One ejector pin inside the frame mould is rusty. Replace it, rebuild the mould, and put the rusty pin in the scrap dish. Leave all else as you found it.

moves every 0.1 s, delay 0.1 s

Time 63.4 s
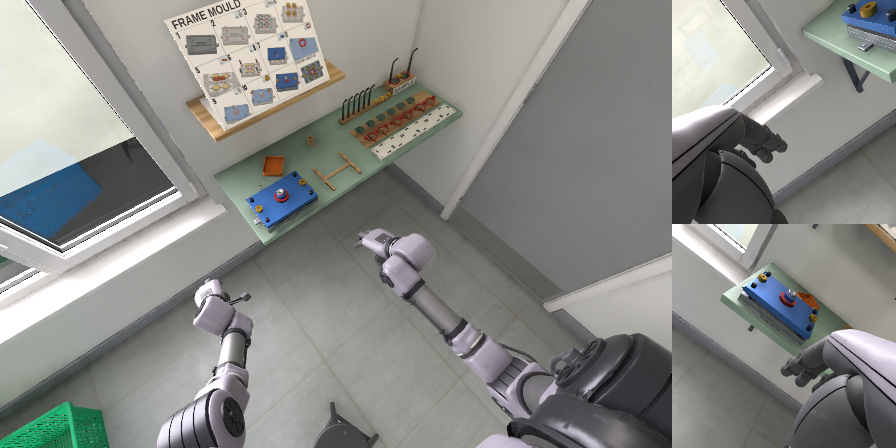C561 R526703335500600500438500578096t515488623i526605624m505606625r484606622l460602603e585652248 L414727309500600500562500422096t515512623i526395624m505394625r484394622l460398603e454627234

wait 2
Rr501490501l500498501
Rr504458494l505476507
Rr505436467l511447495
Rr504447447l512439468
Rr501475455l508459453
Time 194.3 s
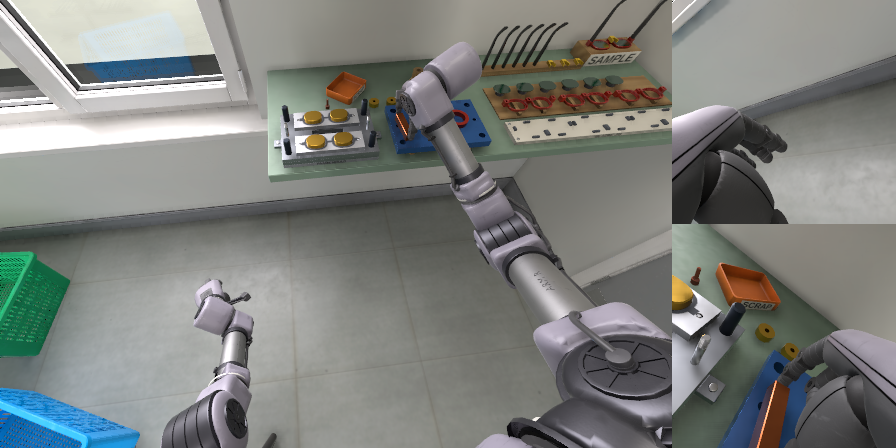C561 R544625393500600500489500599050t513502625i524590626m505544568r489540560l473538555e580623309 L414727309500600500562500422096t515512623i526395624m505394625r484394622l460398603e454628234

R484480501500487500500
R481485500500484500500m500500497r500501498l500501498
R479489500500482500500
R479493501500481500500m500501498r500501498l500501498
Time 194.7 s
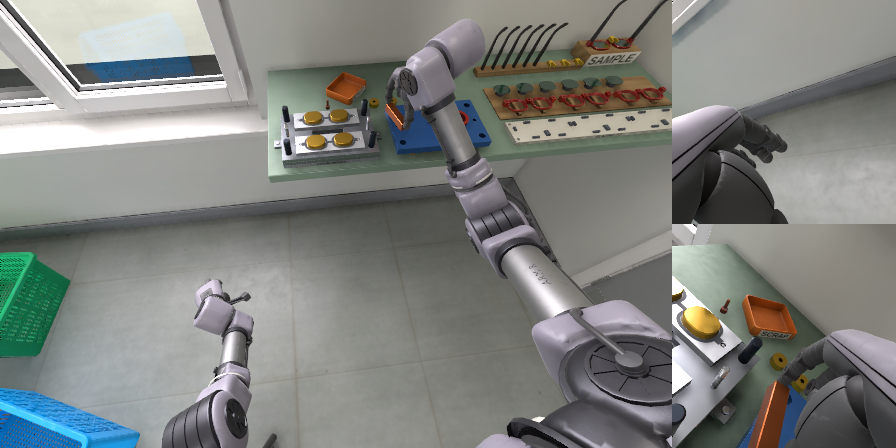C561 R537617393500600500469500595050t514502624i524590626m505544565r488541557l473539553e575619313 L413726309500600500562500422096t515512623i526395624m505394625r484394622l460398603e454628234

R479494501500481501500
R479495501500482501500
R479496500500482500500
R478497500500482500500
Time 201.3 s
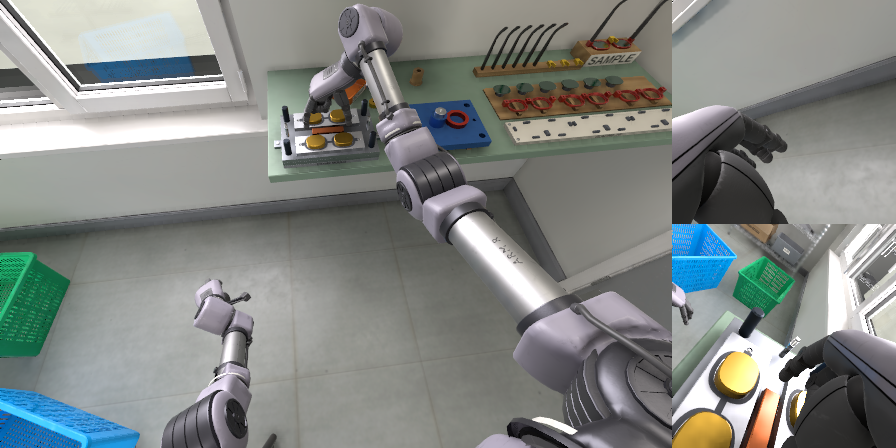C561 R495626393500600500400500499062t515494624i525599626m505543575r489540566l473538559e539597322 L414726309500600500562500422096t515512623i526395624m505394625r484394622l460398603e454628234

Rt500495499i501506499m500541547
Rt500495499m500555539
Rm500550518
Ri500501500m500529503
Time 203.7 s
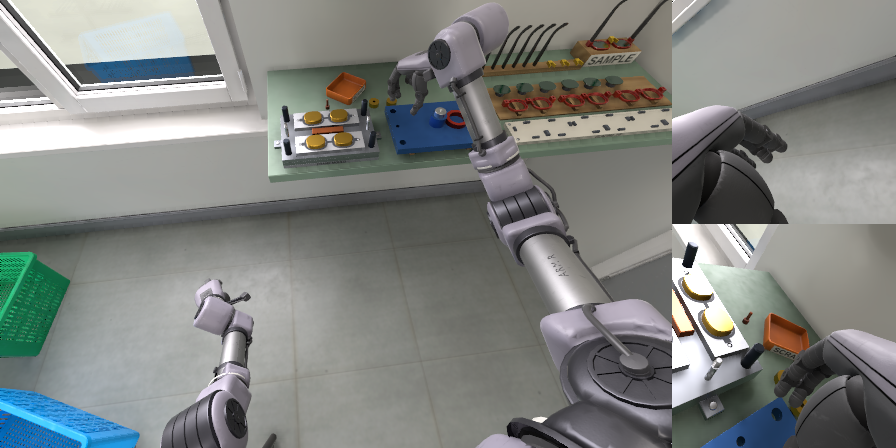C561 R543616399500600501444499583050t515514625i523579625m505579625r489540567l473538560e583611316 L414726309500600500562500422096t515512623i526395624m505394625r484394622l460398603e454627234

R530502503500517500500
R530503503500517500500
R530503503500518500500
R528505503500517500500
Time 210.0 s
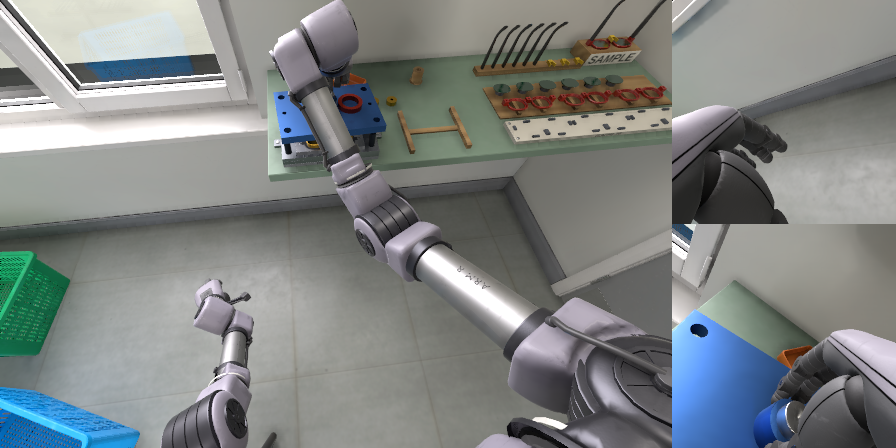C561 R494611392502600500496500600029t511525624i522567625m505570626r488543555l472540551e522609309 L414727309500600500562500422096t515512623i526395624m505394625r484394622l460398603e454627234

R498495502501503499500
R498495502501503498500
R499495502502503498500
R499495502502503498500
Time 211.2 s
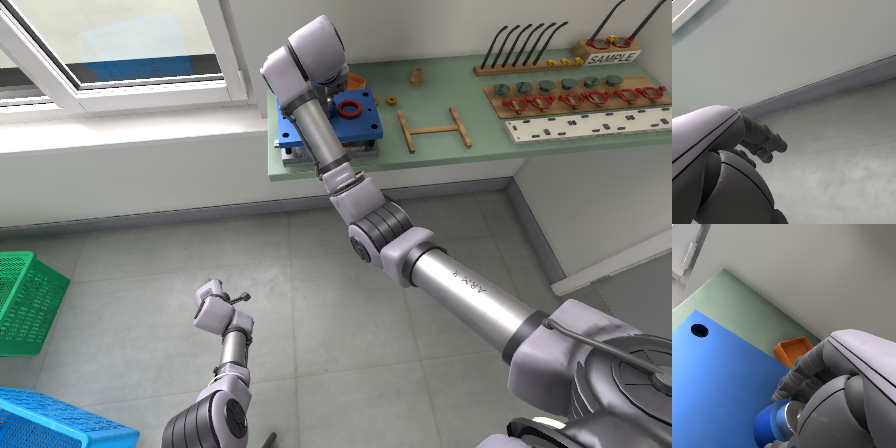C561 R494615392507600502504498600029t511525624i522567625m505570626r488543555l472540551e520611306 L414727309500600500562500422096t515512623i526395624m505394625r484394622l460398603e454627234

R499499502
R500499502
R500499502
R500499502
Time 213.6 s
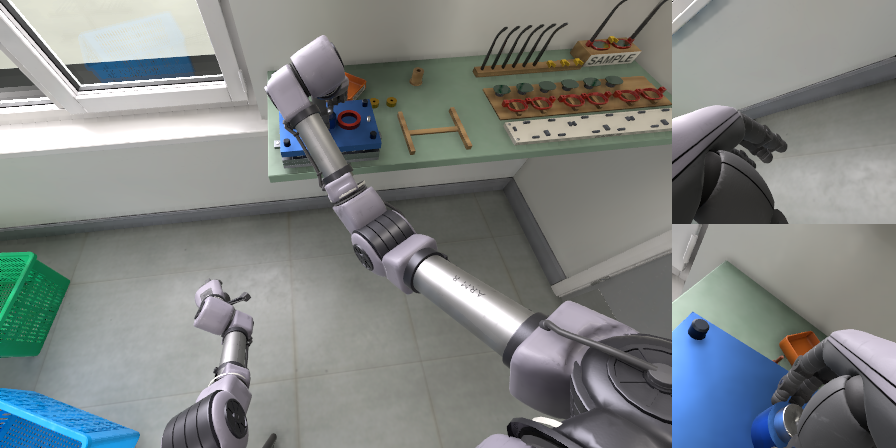C561 R494621393506600503505497600034t511520624i522568625m505570626r488543556l472540551e521614304 L414727309500600500562500422096t515512623i526395624m505394625r484394622l460398603e454628234

R502486500500499500500t501497499i501506500m500505500r500499502l500499501
R510482502499496501500t502493499i501509500m500507499r500499505l500499504
R520484504499493503500t503491500i501511500m500509499r500499505l501497505
R531495505499491504500t503491501i501512500m500510499r500499505l501498506
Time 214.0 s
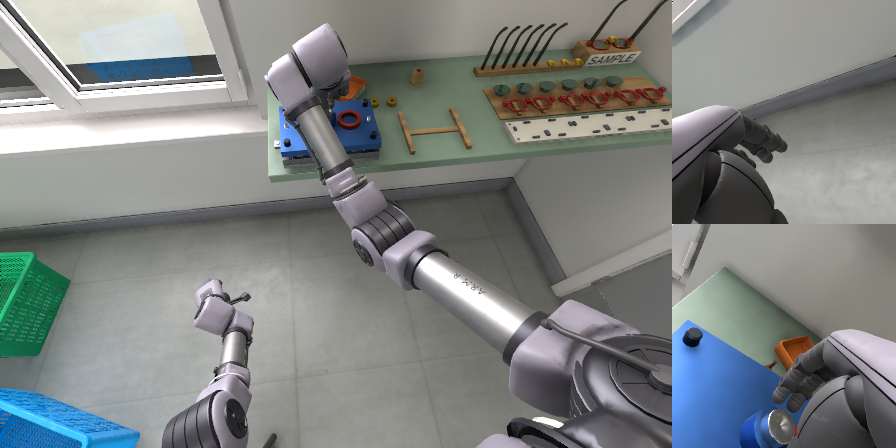C561 R496616393506600502502497600042t512518624i523574625m505575626r488542557l472539552e522613306 L413726309500600500562500422096t515512623i526395624m505394625r484394622l460398603e455628234

R536505505498490504500t502491501i501512500m500510500r500499505l500499505
R527511503499492503500t501493500i501509500m500508499r500499505
R513512501500496502500i500504500m500504500
R503508500t500498500l500500501
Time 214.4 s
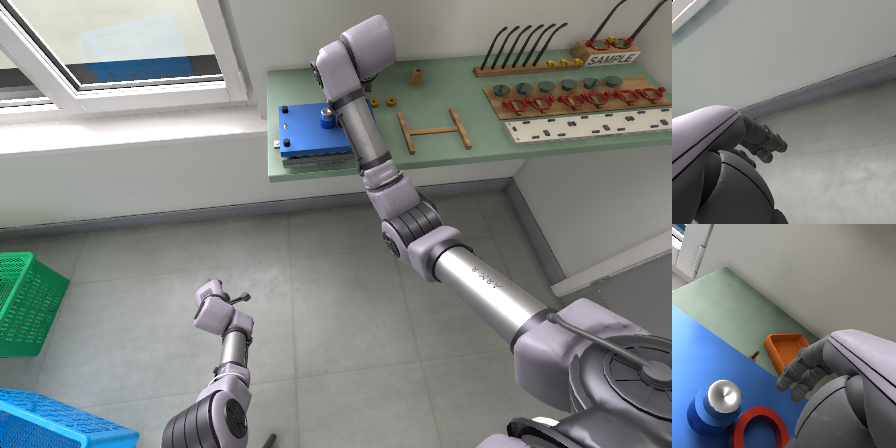C561 R508616395500600501489499599065t515507624i524588625m505587625r489540564l473537558e536617310 L414727309500600500562500422096t515512623i526395624m505394625r484394622l460398603e454628234

Rr500500501
hold
hold
R500500500
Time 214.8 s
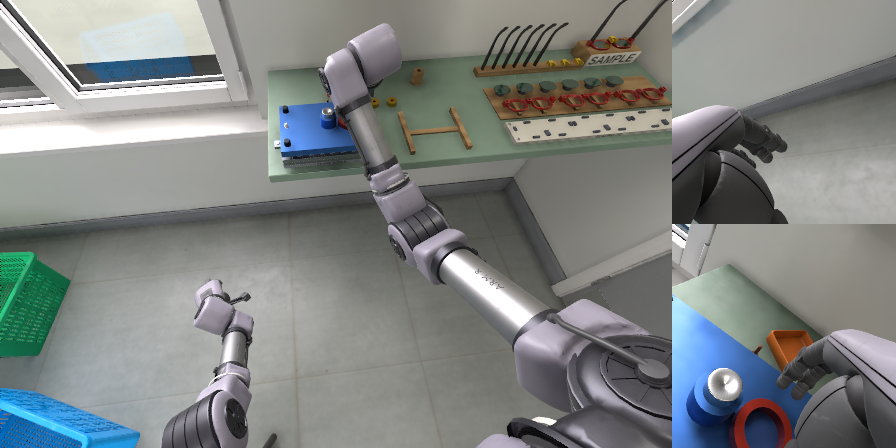C561 R509619395499600501488499599069t515505624i524589625m505589625r489540566l473537559e538619310 L413726309500600500562500422096t515512623i526395624m505394625r484394622l460398603e454628234

hold
R499502500
R498507499499499499500
R498509499
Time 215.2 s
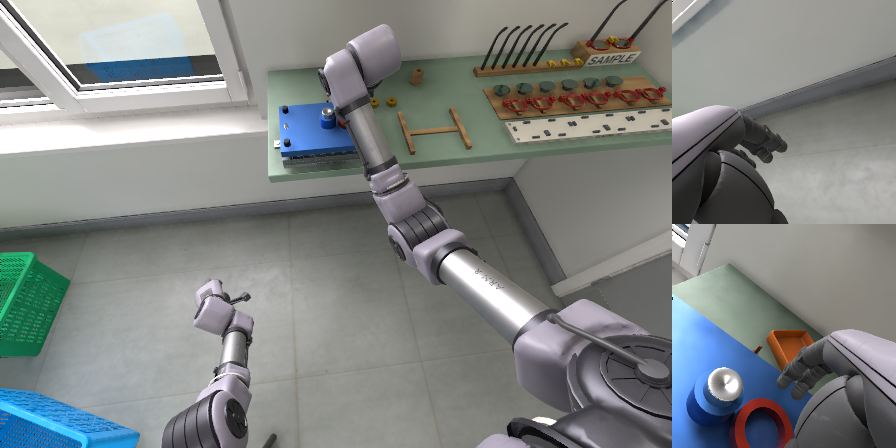C561 R509619395500600501488499599069t515505624i524589625m505589625r489540566l473537559e538619310 L414726309500600500562500422096t515512623i526395624m505394625r484394622l460398603e454628234

R498509499
R499506499
hold
hold
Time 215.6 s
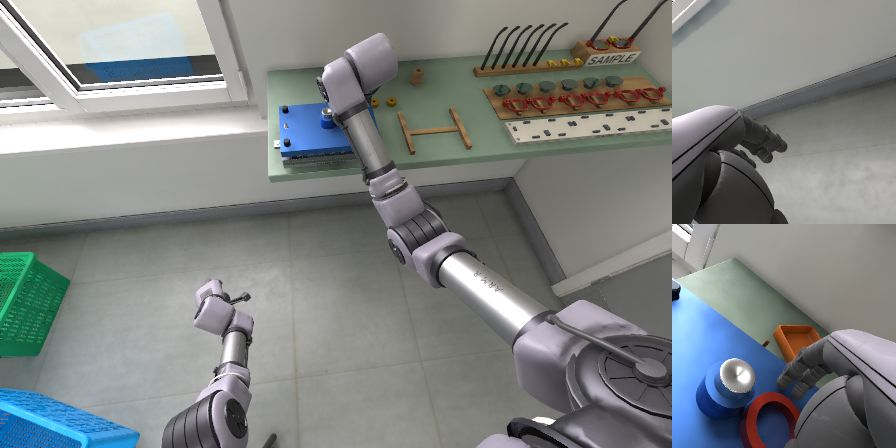C561 R508623394500600500487500599069t515505624i524589625m505589625r489540566l473537559e538620309 L414726309500600500562500422096t515512623i526395624m505394625r484394622l460398603e454628234

hold
Rt500504500i500496500m500497500
R500500500500501500500t500505500i499495500m500495500
Rt500505500i499495500m500495500
R500500500500499500500t500505500i499495500m500495500
R500500500500499500500t500504500i500495500m500495500
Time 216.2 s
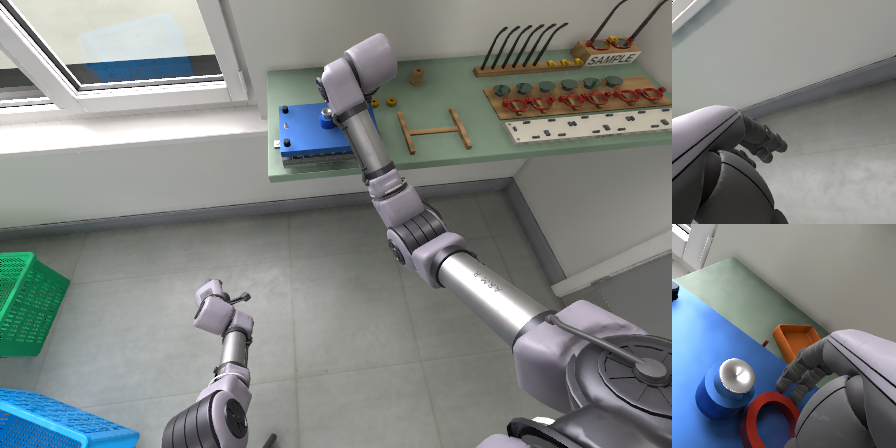C561 R508623394500600500488500599060t515509624i524584625m505584625r489540566l473537559e538620309 L414726309500600500562500422096t515512623i526395624m505394625r484394622l460398603e454628234

R500500500t500504500i500495500m500495500
Rt500504500i500495500m500495500
Rt500501500i500499500m500499500
Rt500506500i500498500m500498499r500500499
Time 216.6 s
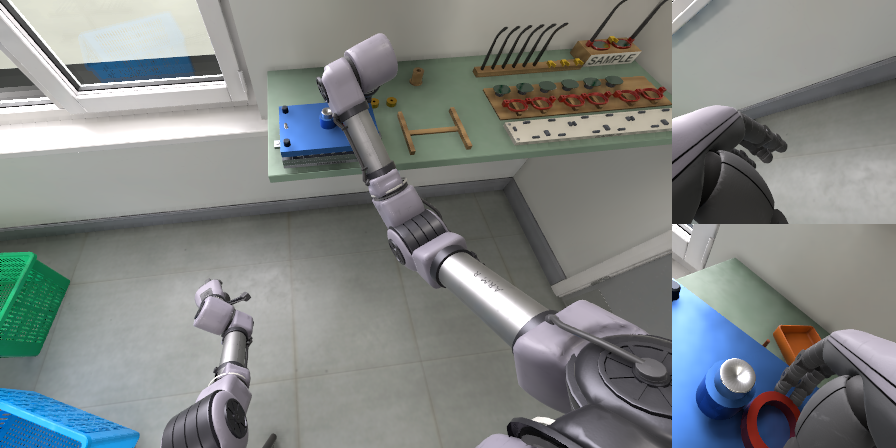C561 R508623394500600500487500599053t515511624i523580625m505579626r489540566l473537559e538620309 L414726309500600500562500422096t515512623i526395624m505394625r484394622l460398603e454628234

Rt501512499i500496500m500496499r500500497l500500498
Rt501516498i500494499m500494498
Ri499493499r500500497l500500497
Rt501515498i499491499m500492498r500500497
Rl500500498
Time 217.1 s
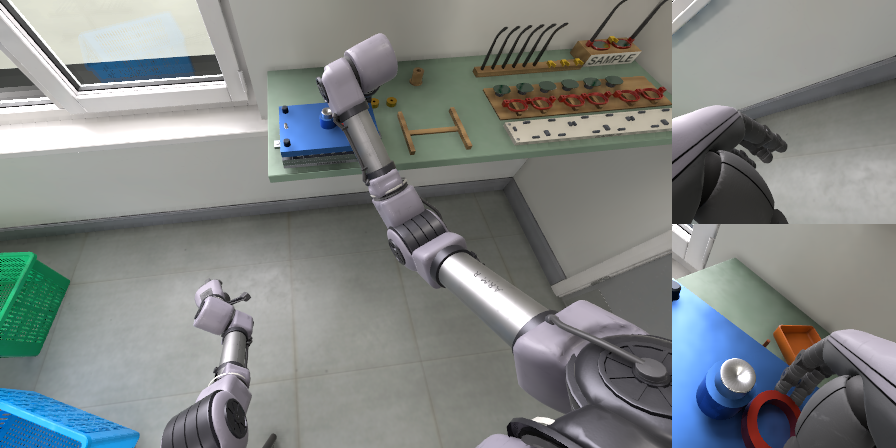C561 R508623394500600500487500599051t515514624i523580625m505579625r489540563l473537557e538620309 L414726309500600500562500422096t515512623i526395624m505394625r484394622l460398603e454628234

Rr500500497l500500498
R500499500m500492499r500500497l500500498
R500493500
R500484500r500501497l500501498
R498472500
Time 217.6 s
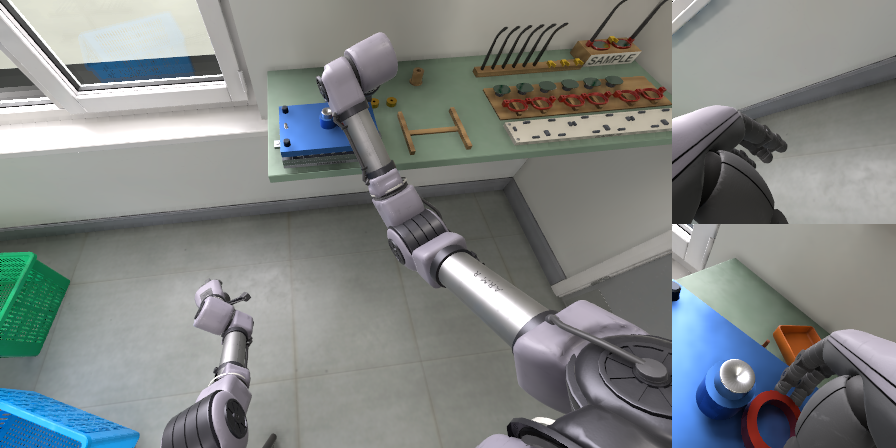C561 R508621394500600500487500599051t515514624i523580625m505579625r489540559l473537554e538620309 L414726309500600500562500422096t515512623i526395624m505394625r484394622l460398603e454628234

R495464500
R488468499r500501499l500501498
R482479498
R477495496
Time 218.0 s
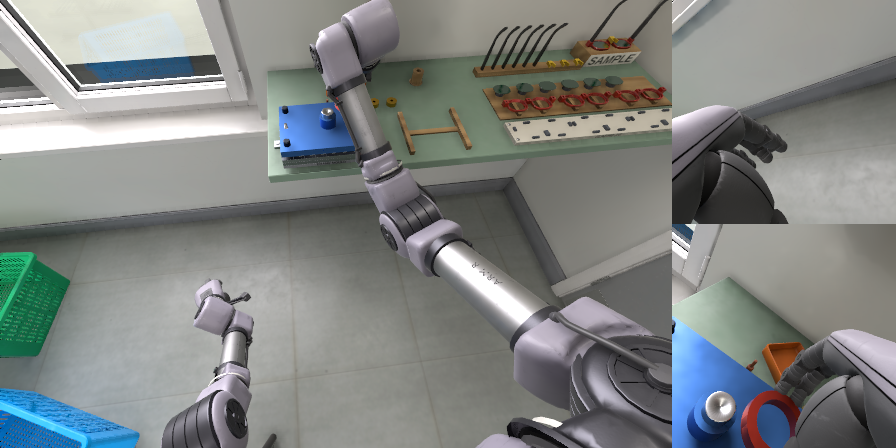C561 R506608394500600501487499599051t515514624i523580625m505579625r488541557l473539552e533612312 L414726309500600500562500422096t515512623i526395624m505394625r484394622l460398603e454628234

R475510496
R480516496
R489514498
R496509500
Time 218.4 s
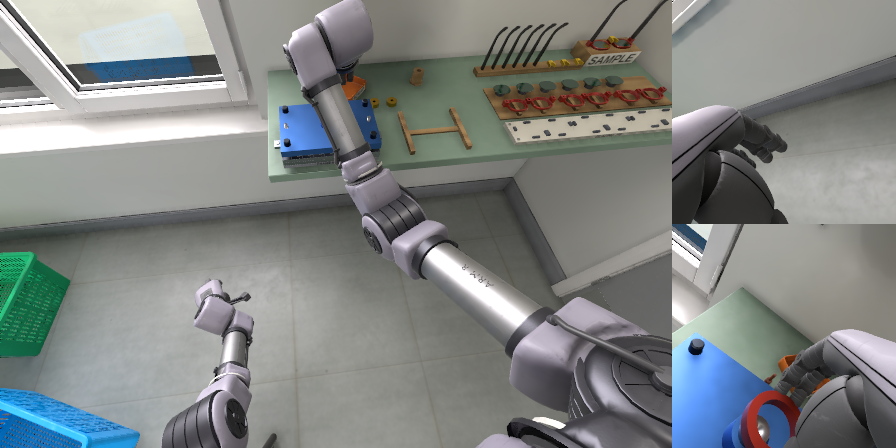C561 R496610392500600500487500599051t515514624i523579625m505579625r488542556l472539551e525611310 L413726309500600500562500422096t515512623i526395624m505394625r484394622l460398603e455628234

hold
R500500500
hold
hold
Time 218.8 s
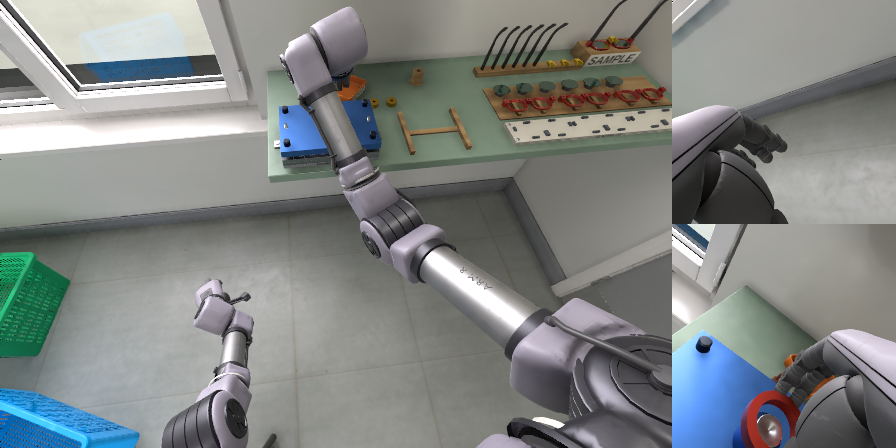C561 R495612392500600500487500599051t515514624i523579625m505579625r488542556l472539551e525612309 L414726309500600500562500422096t515512623i526395624m505394625r484394622l460398603e454628234

R500502500
R500505500
R500506499
R501505499
R501505499
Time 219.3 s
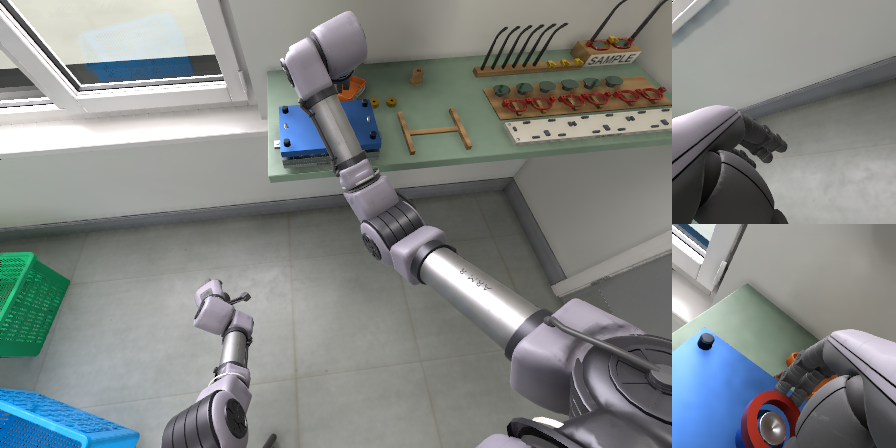C561 R495614392500600500487500599051t515514624i523579625m505579625r488542556l472539551e525613308 L414726309500600500562500422096t515512623i526395624m505394625r484394622l460398603e454628234

R500505500
R500505500
R500506500
R500506500
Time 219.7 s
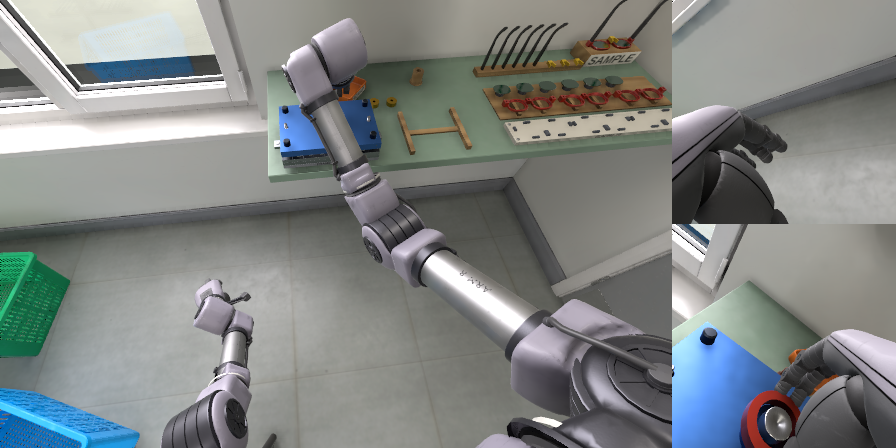C561 R495616392500600500487500599051t515514624i523579625m505579625r488542556l472539551e526614307 L414726309500600500562500422096t515512623i526395624m505394625r484394622l460398603e454628234

R500508500
R500507500
R500505500
R500505500
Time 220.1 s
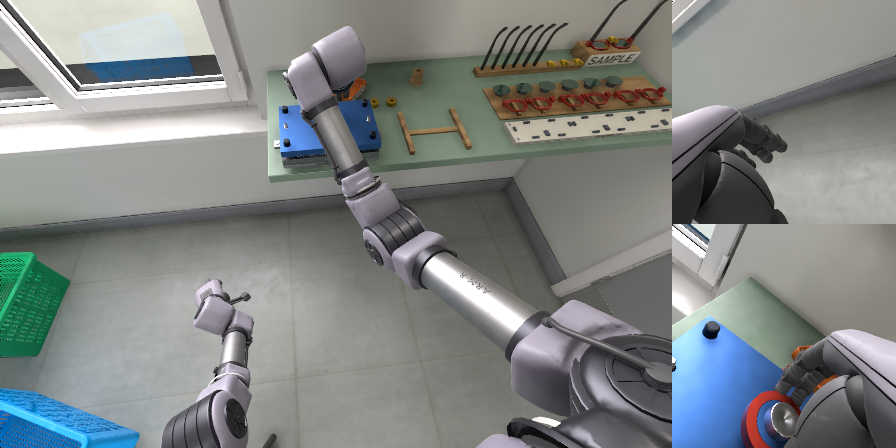C561 R495619392500600500487500599051t515514624i523579625m505579625r488542556l472539551e526616307 L414727309500600500562500422096t515512623i526395624m505394625r484394622l460398603e454628234

R500506500
R500506500
R500505500
R499505500
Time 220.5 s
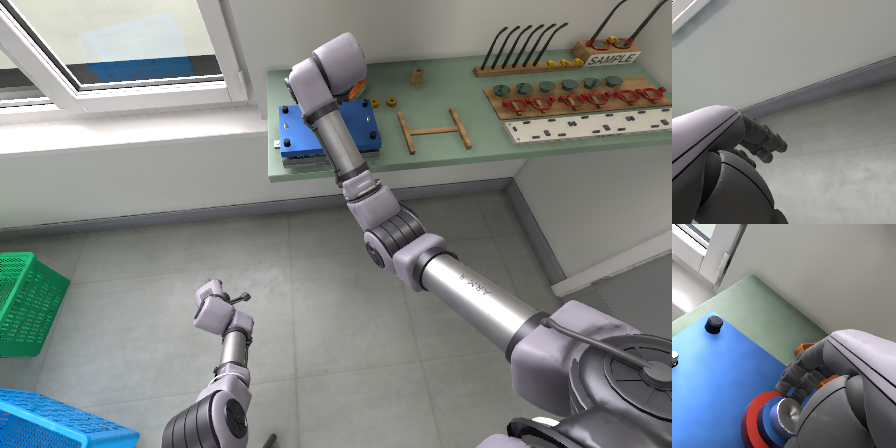C561 R495621392500600500487500599051t515514624i523579625m505579625r488542556l472539551e527617306 L414726309500600500562500422096t515512623i526395624m505394625r484394622l460398603e454628234

R499504500
R500502499
R500501499
hold
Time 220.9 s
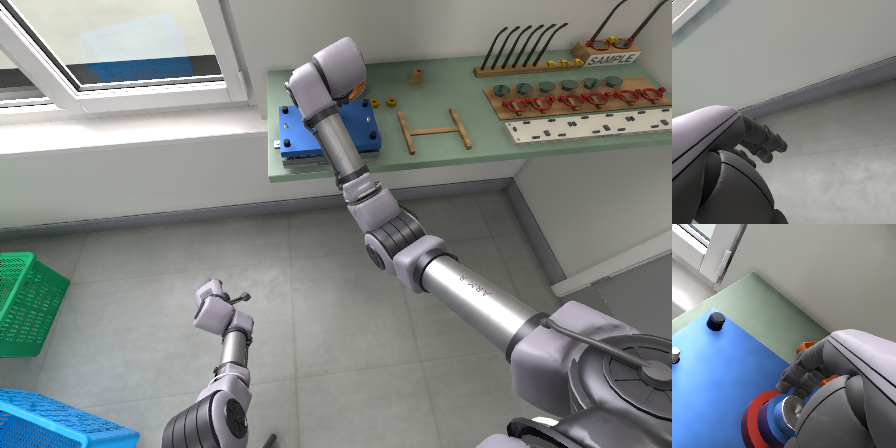C561 R495623392500600501487499599051t515514624i523579625m505579625r488542556l472539551e527618305 L414726309500600500562500422096t515512623i526395624m505394625r484394622l460398603e454628234

Rt501513499i500493500m500494499r500501500l500501500
Rt500505500i500497500m500497500
R500501500500501500500t500499500i500501500m500501500r500499500l500499500
Rr500499500l500499500
Ri500501500m500501500
R500501499500499500500t500499500i500501500m500501500
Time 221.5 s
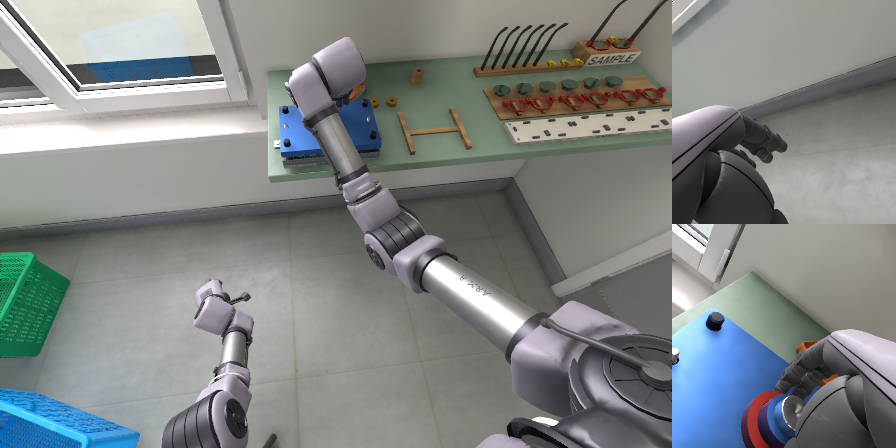C561 R495623392500600500488500599054t514512624i524581625m505580626r488542556l473539551e527618306 L414726309500600500562500422096t515512623i526395624m505394625r484394622l460398603e454628234

R500500500t500498500i500502500m500502500
R500493500t500494500i501506500m500507500r500500502l500500502
R500485500t501494500i501507500m500510500r500499505l500499504
R500481500m500506500r500499506l500499505
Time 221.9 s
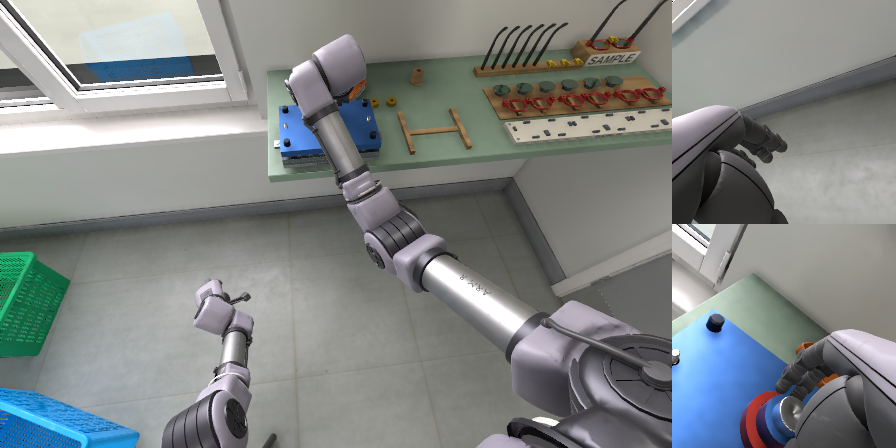C561 R495621392500600500487500599061t514508624i524585626m505585626r488542557l473539552e527617306 L414726309500600500562500422096t515512623i526395624m505394625r484394622l460398603e454628234

R500481500i500502500r500499506l500499505
R500487500t500499500r500499505l500500504
R500496500l500500503
Rr500500502
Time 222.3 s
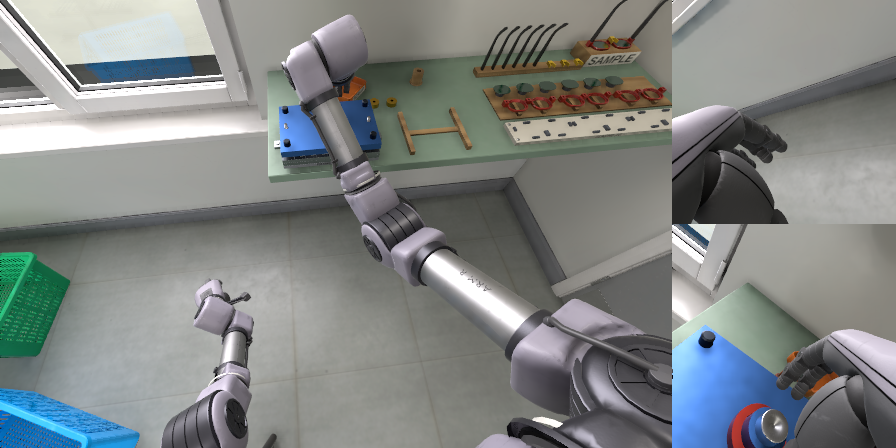C561 R495615392500600500487500599069t515505624i524588625m505589626r489540564l473538558e526614308 L414726309500600500562500422096t515512623i526395624m505394625r484394622l460398603e454628234

Rr500500501
Rt500501500m500499500
R502496502t500505500i500496500m500496500
R506491506m500495500
R517494514t500505500i500495500m500495500
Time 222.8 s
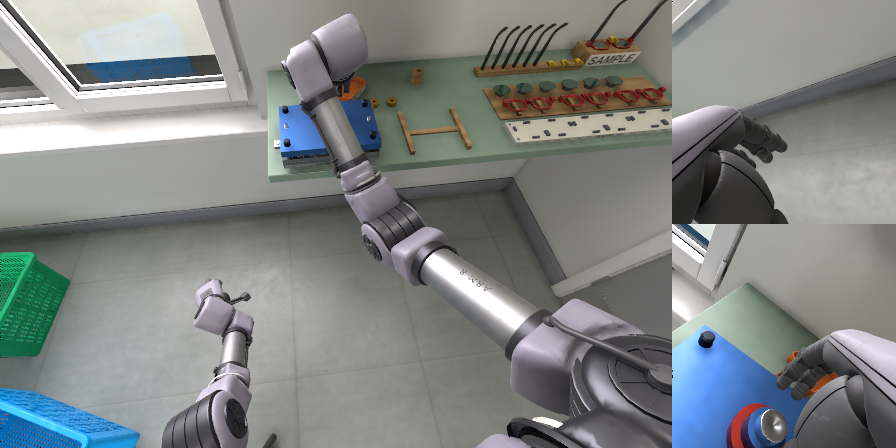C561 R495614392500600500487500599067t515506624i524588626m505588626r489540566l473538559e526613308 L414726309500600500562500422096t515512623i526395624m505394625r484394622l460398603e454628234

R528501523t500505500i500495500m500495500
R536506528i500495500m500495500
R539510530500500500500i500499500m500498499
R539514531t500514498i500493499m500493498r500500498l500500499
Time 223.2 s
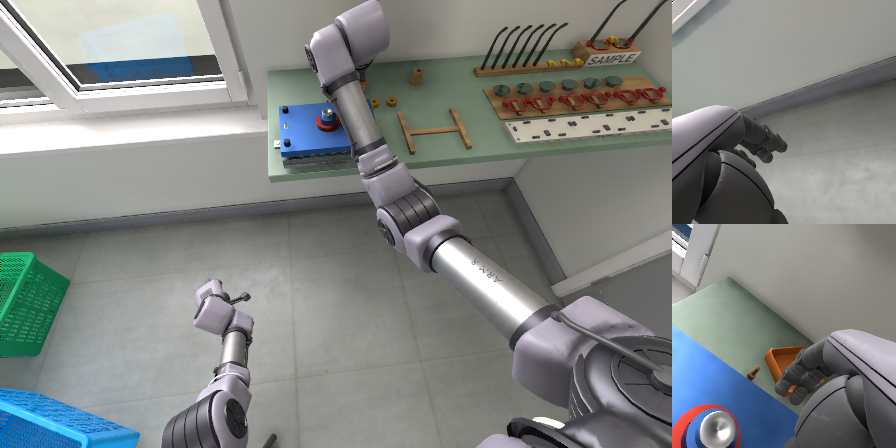C561 R506614401500600500487500599054t515512624i524581625m505581626r489540566l473538559e534610314 L414726309500600500562500422096t515512623i526395624m505394625r484394622l460398603e454628234

R539515532t500501500i500499500m500499500r500500501l500500501
R539517532r500500501
R539519531t500494501l500500501
R536520529
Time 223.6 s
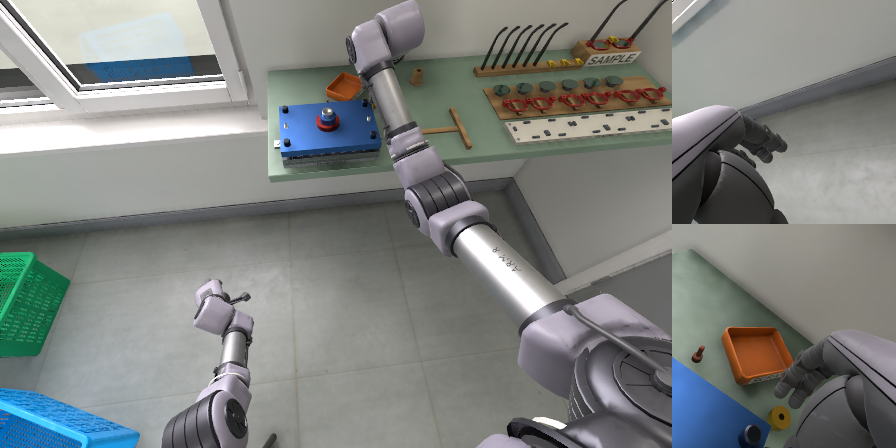C561 R524620415500600499487501599047t515517624i523578625m505578625r489540566l473538560e545606320 L413726309500600500562500422096t515512623i526395624m505394625r484394622l460398603e454628234

R534521527
R525519520
R515516513
R506509506
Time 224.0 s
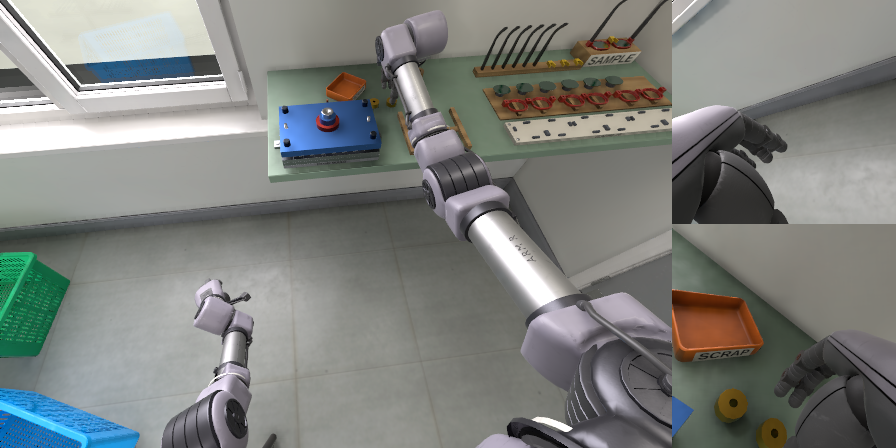C561 R538629426500600499487501599050t515514625i523579625m505579625r489540566l473538560e551599324 L414726309500600500562500422096t515512623i526395624m505394625r484394622l460398603e454628234

R501504502
R500501500
R500500500500501500500
R500500500
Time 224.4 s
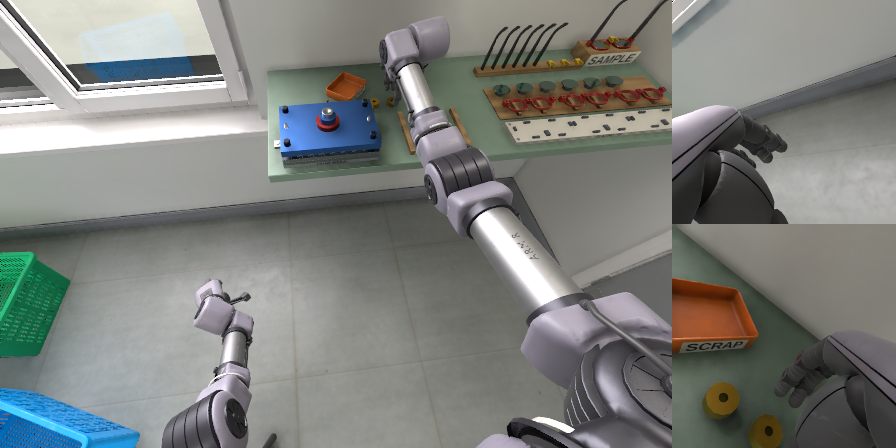C561 R540631428500600500487500599050t515514625i523579625m505579625r489540566l473538560e551597325 L414726309500600500562500422096t515512623i526395624m505394625r484394622l460398603e454628234

hold
Rt500502500i500499500m500499500
R499504500t500506500i500495500m500495500
R499510500500499500500
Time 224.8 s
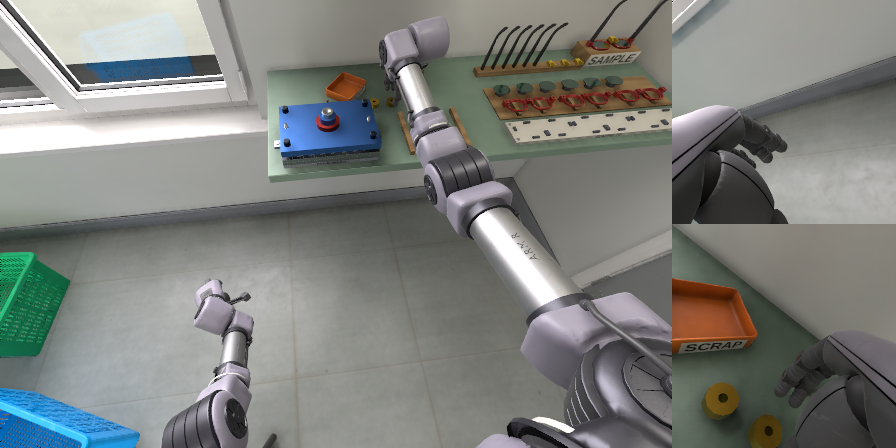C561 R540632428500600500488500599049t515515625i523579625m505579625r489540566l473538560e551597325 L414726309500600500562500422096t515512623i526395624m505394625r484394622l460398603e454628234

R499512500t500505500i500495500m500495500
R500511500t500505500i499495500m500495500
R500507500i499495500m500495500
Rt500504500i499495500m500495500
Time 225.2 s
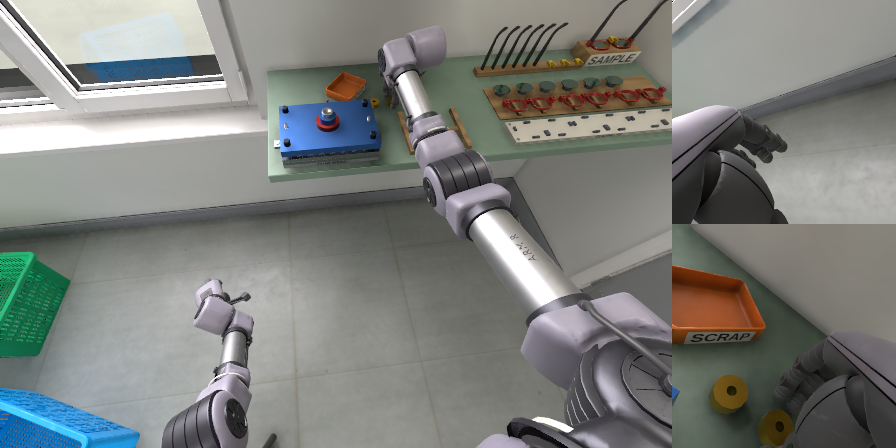C561 R539636428500600500487500599036t515521625i523572626m505572625r489540566l473538560e551598324 L414726309500600500562500422096t515512623i526395624m505394625r484394622l460398603e454628234

Rt500505500i499494500m500495500
Rt500505500i499494500m500495500
Rt500505500i499494500m500495500
Rt500505500i499494500m500495500
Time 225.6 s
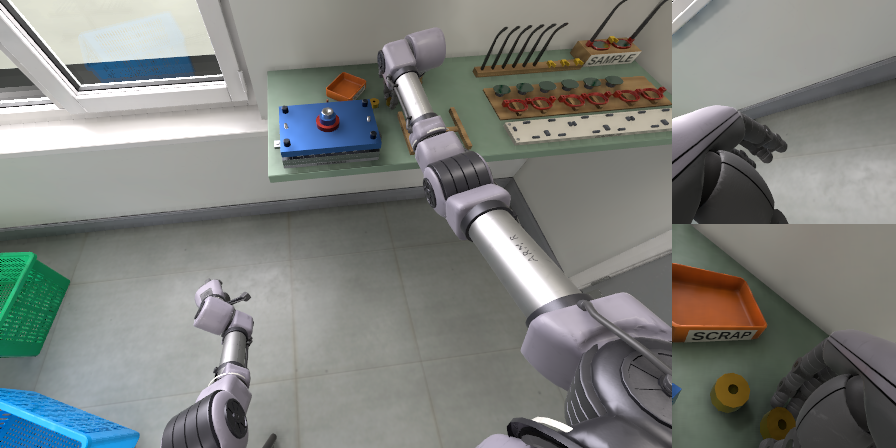C561 R539636428500600500487500599025t515526625i522565626m505566626r489540566l473538560e551599324 L414726309500600500562500422096t515512623i526395624m505394625r484394622l460398603e454628234

Rt500502499i500498499m500498499
Rt500509497i500496498m500496498r500500498l500500499
Rt501516495i500494498m500494497r500500497l500500497
Rt502519495i499492498m500492497
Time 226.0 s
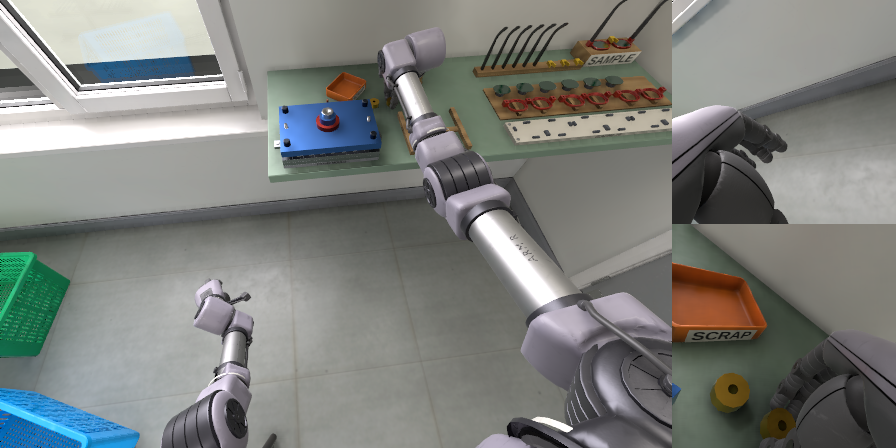C561 R539637428500600500487500599022t515527624i522563625m505565625r489540565l473538559e551599324 L414726309500600500562500422096t515512623i526395624m505394625r484394622l460398603e454628234

R500499500r500500497
R499493499r500500497l500500498
R498485497i499491497m500491496l500500498
R493478489r500500497l500500498
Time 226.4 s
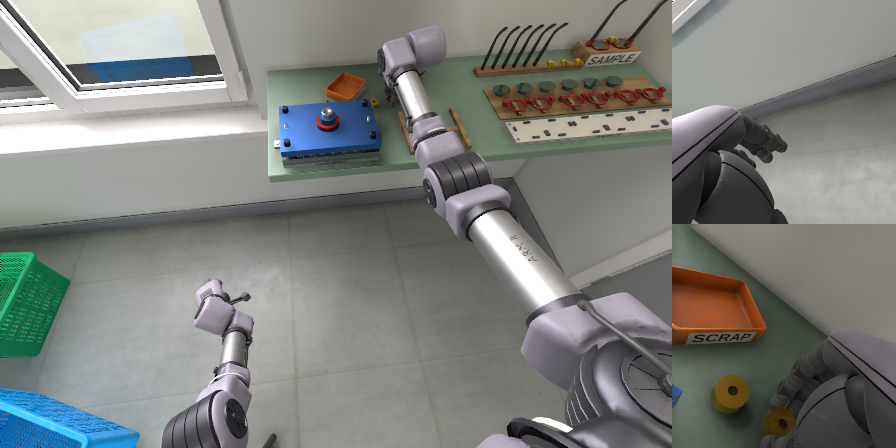C561 R539634427500600500487500599021t515529624i522564625m505565625r489540562l473538556e551599324 L414726309500600500562500422096t515512623i526395624m505394625r484394622l460398603e454628234

R486474477l500500498
R480473467t501517495r500501497l500501498
R477474461
R476477460i499492498m500492497r500501498l500501498
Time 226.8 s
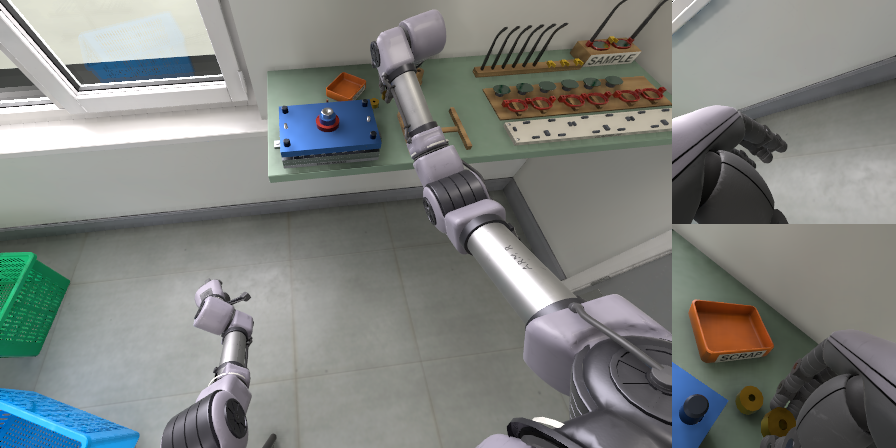C561 R532623416500600501487499599021t515528624i522563625m505564625r488541559l473538554e553607321 L414726309500600500562500422096t515512623i526395624m505394625r484394622l460398603e454627234

R475478459
R477484462r500501498l500501498
R480491467
R487501479
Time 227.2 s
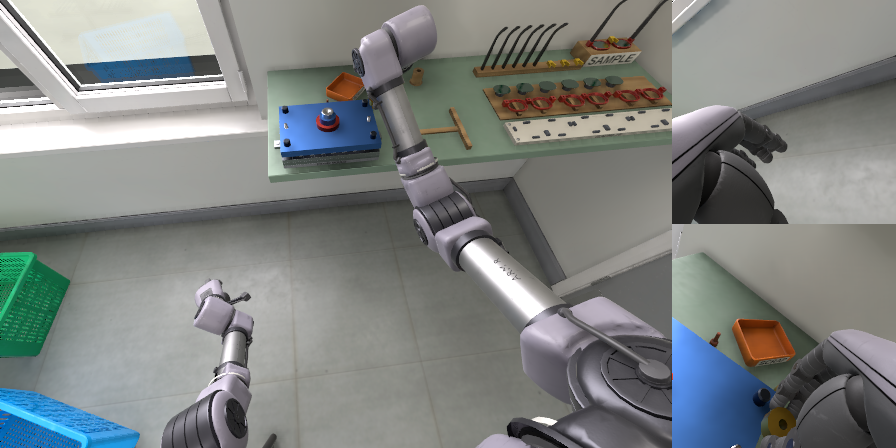C561 R522615399500600501487499599021t515528624i522563625m505565625r488542556l472539552e550615315 L414726309500600500562500422096t515512623i526395624m505394625r484394622l460398603e454628234

R494509491
R499508498
hold
R500500500
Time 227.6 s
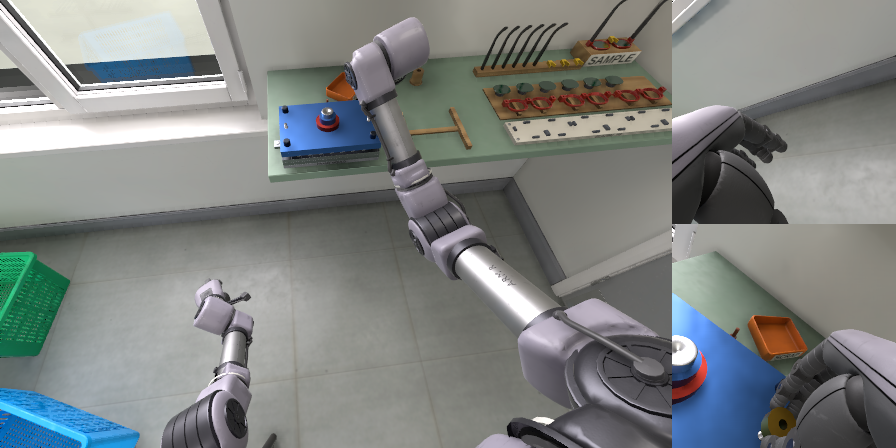C561 R520617395500600500487500599021t515528624i522563625m505565625r488542556l472540551e548619312 L414726309500600500562500422096t515512623i526395624m505394625r484394622l460398603e454628234

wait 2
R499501500
R499503499
R499505499
R499506499
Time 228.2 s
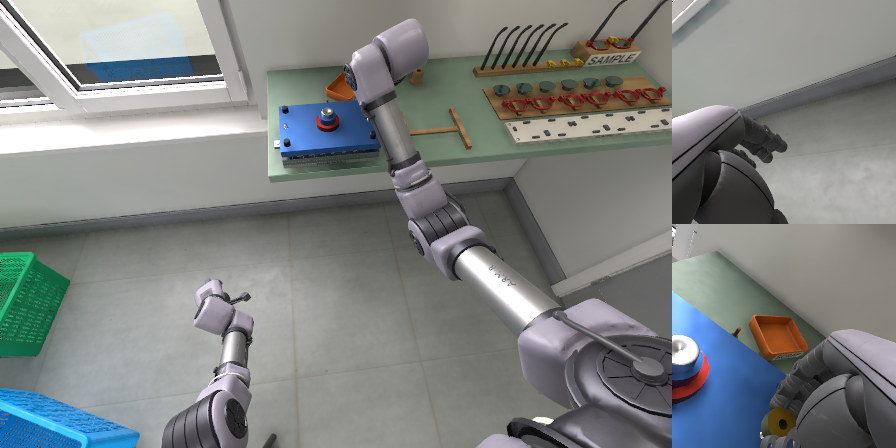C561 R520618395500600500487500599021t515528624i522563625m505565625r488542556l472540551e548620312 L414726309500600500562500422096t515512623i526395624m505394625r484394622l460398603e454628234

R500506500
R500505500
R500503500
hold
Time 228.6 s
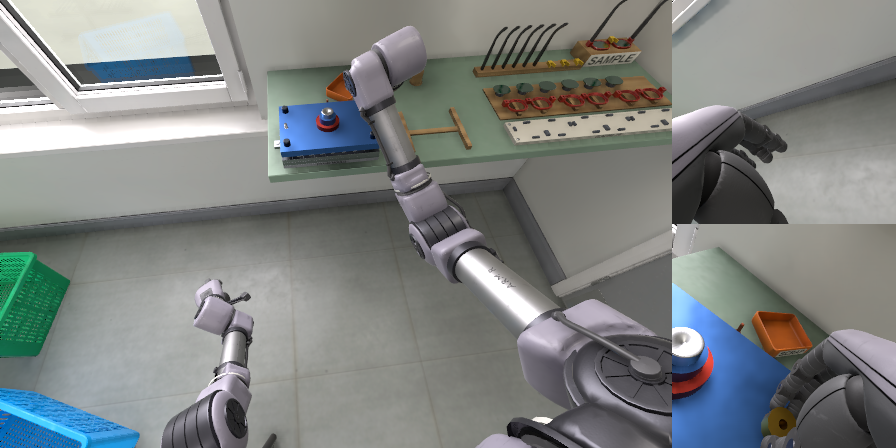C561 R520621395500600500487500599021t515528624i522563626m505565625r488542556l472540551e549621311 L414726309500600500562500422096t515512623i526395624m505394625r484394622l460398603e454628234

hold
Rt501510497i500495498m500495498r500501500
Rt500502500i500499500m500499500r500501500
Rt500499500i500501500m500501500r500499500
R502501498r500499500
R513500490t500499500i500501500m500501500
R525500484i500501500m500501500
R531501496t500496500i500498499m500502499
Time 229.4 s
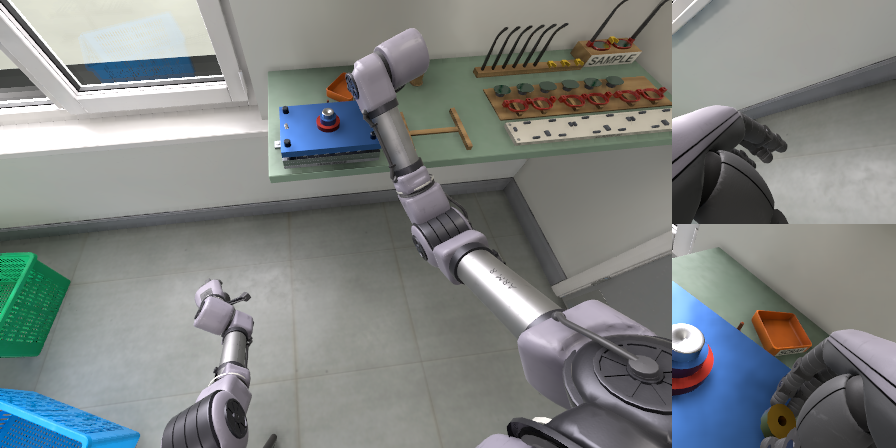C561 R522621394500600501487499599028t515527624i523570627m505569626r488542556l472540551e552622311 L413726310500600500562500422096t515512623i526395624m505394625r484394622l460398603e455628234

R525502512t500496500i499493498r500499504l500499503
R502501521i500499498r500499505l500499504
R477499522i500502499r500498506l500499505
R458499513i500501500r500499506l500499505
